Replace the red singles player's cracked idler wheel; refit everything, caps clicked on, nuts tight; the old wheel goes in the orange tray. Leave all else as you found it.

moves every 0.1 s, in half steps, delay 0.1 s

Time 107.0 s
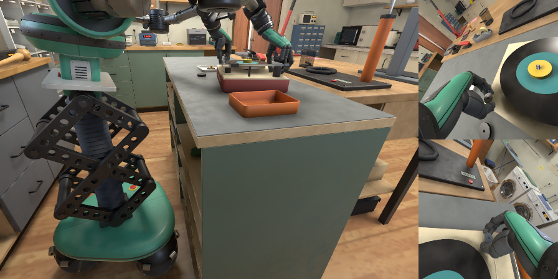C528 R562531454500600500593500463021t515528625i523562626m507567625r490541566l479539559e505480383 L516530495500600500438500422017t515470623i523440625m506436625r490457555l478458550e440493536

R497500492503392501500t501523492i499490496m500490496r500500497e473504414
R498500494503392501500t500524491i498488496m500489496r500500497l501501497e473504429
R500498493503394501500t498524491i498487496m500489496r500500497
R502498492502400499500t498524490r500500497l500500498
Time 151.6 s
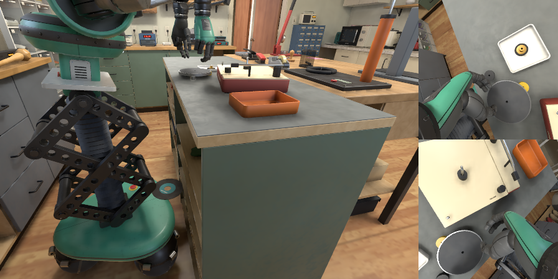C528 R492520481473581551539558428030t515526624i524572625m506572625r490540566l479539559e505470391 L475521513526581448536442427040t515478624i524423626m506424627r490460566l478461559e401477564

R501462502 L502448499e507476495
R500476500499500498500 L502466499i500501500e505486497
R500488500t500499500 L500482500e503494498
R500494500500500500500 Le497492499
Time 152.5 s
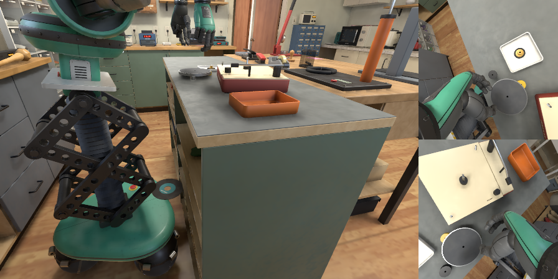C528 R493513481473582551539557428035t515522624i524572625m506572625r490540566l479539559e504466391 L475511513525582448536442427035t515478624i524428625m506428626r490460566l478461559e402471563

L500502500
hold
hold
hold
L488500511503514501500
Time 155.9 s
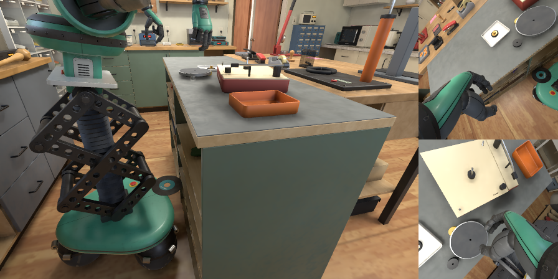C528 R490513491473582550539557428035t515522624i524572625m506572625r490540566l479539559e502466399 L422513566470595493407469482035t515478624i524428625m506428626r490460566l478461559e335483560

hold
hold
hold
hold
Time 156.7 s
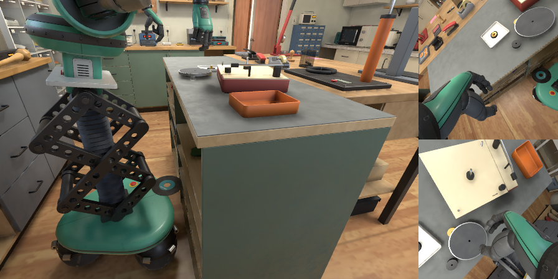C528 R491513488473582551539557428035t515522624i524572625m506572625r490540566l479539559e502466399 L423512564469595494407469481035t515478624i524428625m506428626r490460566l478461559e335483560

B498502505
B494506518
B489511534
B484516549
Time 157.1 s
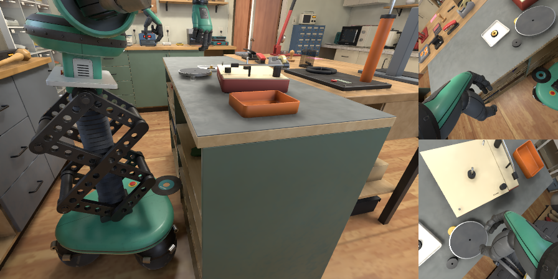C528 R489513490471582550540558429035t515522624i524572625m506572625r490540566l479539559e502466401 L420512565469595494407469480035t515478624i524428625m506428626r490460566l478461559e331483559

B480519560
B477522568
B476523572
B476523573
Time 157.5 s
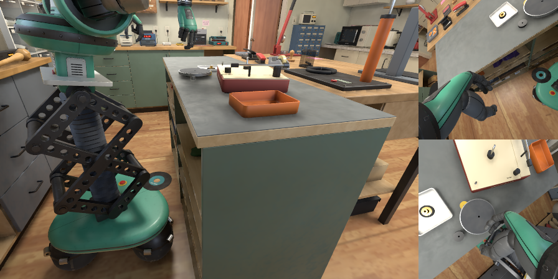C528 R469513508464582545552557436035t515522624i524572625m506572625r490540566l479539559e497466422 L389512571471595488412469465035t515478624i524428625m506428626r490460566l478461559e303483550

B477521570
B479519562
B483516550
B488511536
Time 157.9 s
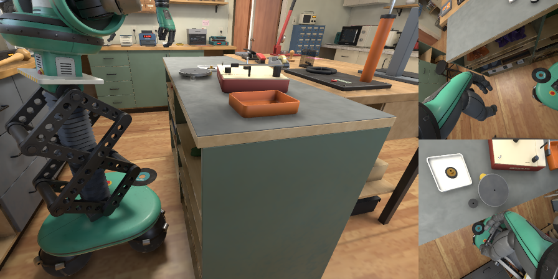C528 R442513525456582536563557448035t515522624i524572625m506572625r490540566l479539559e487466447 L351512570474595483421469448035t515478624i524428625m506428626r490460566l478461559e271483533

B494506520
hold
hold
hold
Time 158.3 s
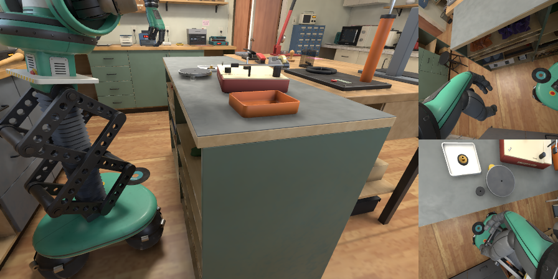C528 R432512530454582533567557453035t515522624i524572625m506572625r490540566l479539559e482466455 L338512568476595481424469442035t515478624i524428625m506428626r490460566l478461559e261483525

hold
hold
hold
hold
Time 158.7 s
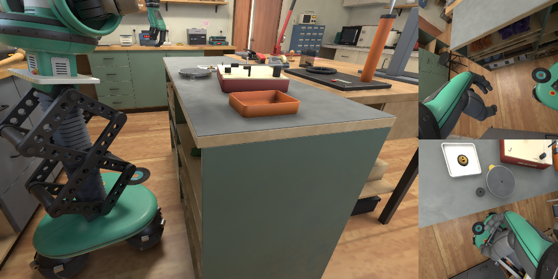C528 R432513530453582534567557453035t515522624i524572625m506572625r490540566l479539559e482466455 L338512568475595481424469442035t515478624i524428625m506428626r490460566l478461559e261483526

hold
R517500508497488495500 L515510504500494500500
R535498515493474490500 L530524509500484500500
R556498525490460482500 L549540515498476501500
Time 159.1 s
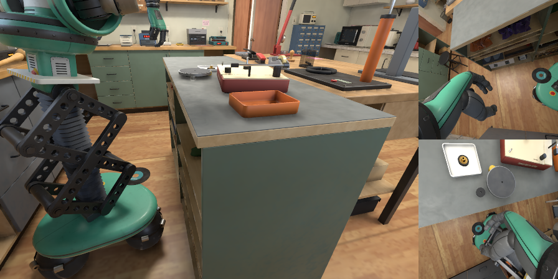C528 R434513530453583532569556454035t515522624i524572625m506572625r490540566l479539559e482466455 L340513569476595481425469441035t515478624i524428625m506428626r490460566l478461559e261483527

R572500531490450475500 L561552519499470503500
R581500534492442471500 L571560522499464503500
R585500536494436470500e491486511 L576562523500462500500
R587500535497436468500 L579564524500460500500
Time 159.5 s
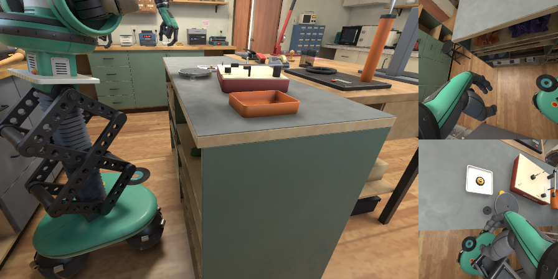C528 R448513535460591511588542478035t515522624i524572625m506572625r490540566l479539559e480465458 L352523572479594475440467427035t515478624i524428625m506428626r490460566l478461559e268481537

R586498533501436466500 L579566524500460500500
R586498533506436467500 L577564525500460500500e571500561
R584500530509438467500 L573562523500462500500
R573500525511444470500 L564552519501468502500
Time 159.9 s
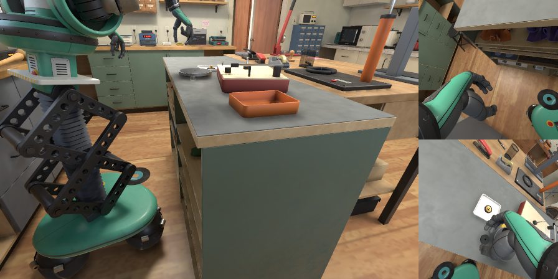C528 R466513542480598495596520521035t515522624i524572625m506572625r490540566l479539559e480464457 L368537577487594469462466414035t515478624i524428625m506428626r490460566l478461559e282482550

R561502522511452478500 L553546514501474502500
R543502514509466484500 L537530511502480499500
R527500508508480490500 L522518507502488499500
R511498505 L508506502
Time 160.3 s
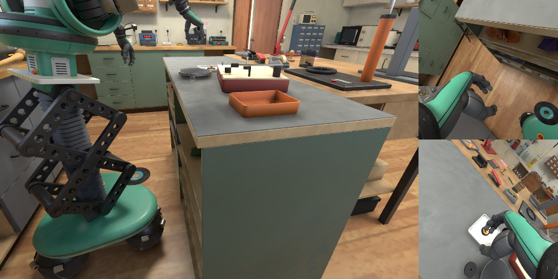C528 R480513547498600498585503553035t515522624i524572625m506572625r490540566l479539559e483466451 L380546580492594466480466408035t515478624i524428625m506428626r490460566l478461559e294484558

L502500499500498500500
R500498500500498500500
hold
L500500500
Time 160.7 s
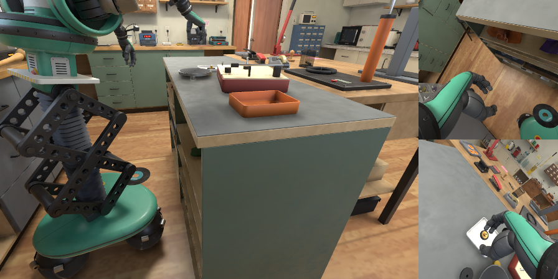C528 R481513548500600499583500556035t515522624i524572625m506572625r490540566l479539559e484466450 L381547580493594466483466408035t515478624i524428625m506428626r490460566l478461559e296484559

hold
hold
L500502500
R499498498e500498500 L500508500e500522500
Re502504499 L500516500e498540501
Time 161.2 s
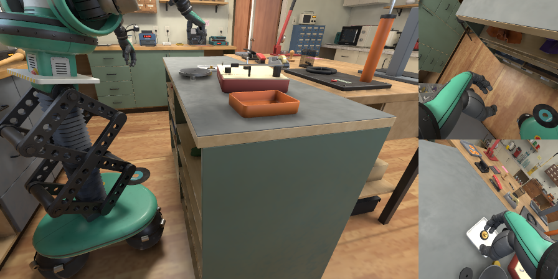C528 R481513548500600500583500556035t515522624i524572625m506572625r490540566l479539559e484466450 L381548580493594466482466408035t515478624i524428625m506428626r490460566l478461559e296486559

R500498500e504514502 L500524500e498552501
Re507522503 L500528500e499556503
R498494501e507524503 L500532500e499558503
Re508530504 L499538498498500501500e499564506
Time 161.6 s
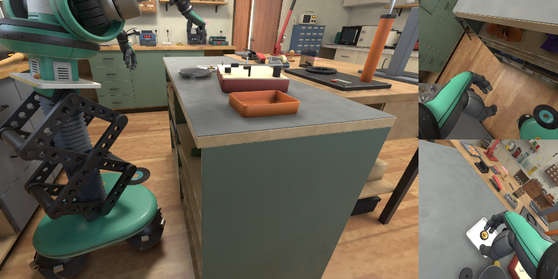C528 R481513548500600500583500556035t515522624i524572625m506572625r490540566l479539559e485468450 L381553580493594466483466408035t515478624i524428625m506428626r490460566l478461559e295494559

Re508530504 L500538500e500566507
Re509534506 L500542500e500570507
Re507534507 L501540502e499568506
Re507534507 L500538500e501564504
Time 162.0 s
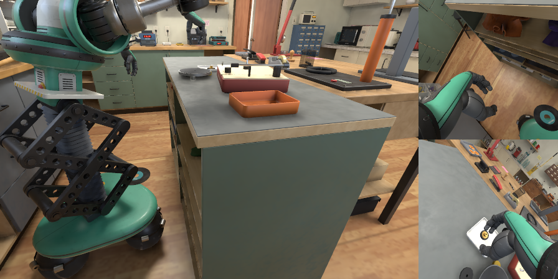C528 R481513548500600500583500556035t515522624i524572625m506572625r490540566l479539559e486475451 L381562580493594466483465408035t515478624i524428625m506428626r490460566l478461559e295508560

R500496500e507534510 L499536498e501562504
R500498500e506532508 L501532497e501558504
Re506528508 L502528499e501552504
R500500500e505522507 L500522500e501544504
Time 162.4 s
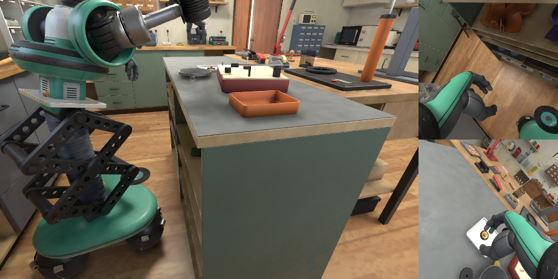C528 R481513548500600500583500556035t515522624i524572625m506572625r490540566l479539559e488482453 L381569580493594466483465408035t515478624i524428625m506428626r490460566l478461559e295521561

R500502500e503516505 L499516498e501536502
Re502510503 Le503528501
L502500499502502499500
hold
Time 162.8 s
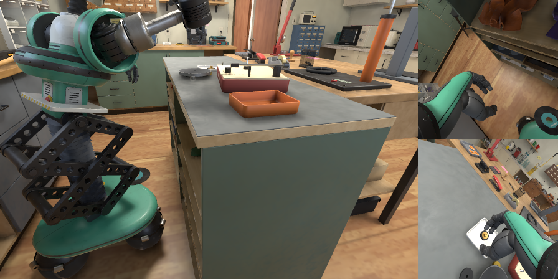C528 R481513548500600500583500556035t515522624i524572625m506572625r490540566l479539559e488486454 L381572580493594466483465408035t515478624i524428625m506428626r490460566l478461559e296529562

R500500500 L500500500500500500500
hold
hold
R500500500 Le499508498
